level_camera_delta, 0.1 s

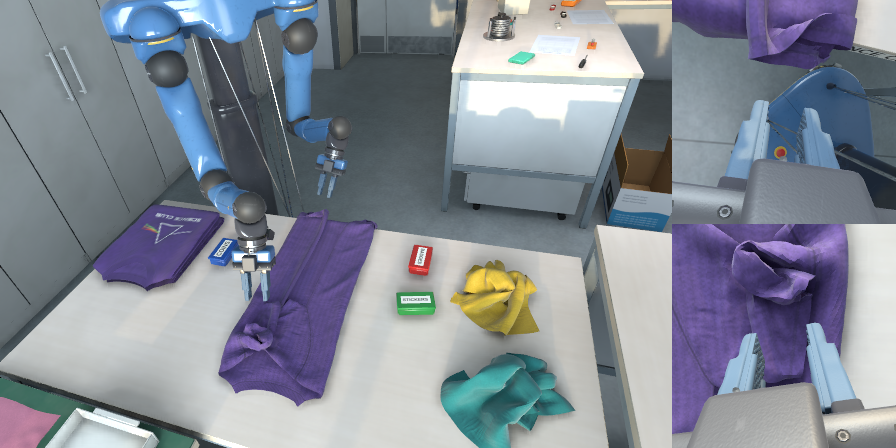R -264 811 743, -4 91 -40, -100 0 9, 36. L -107 858 1236, -30 87 -39, -93 -18 33, 25. Base. Camera 1713, -5 63 78, 100 8 0

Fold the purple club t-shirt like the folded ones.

R495505495503502499500 L500500500 B500500500
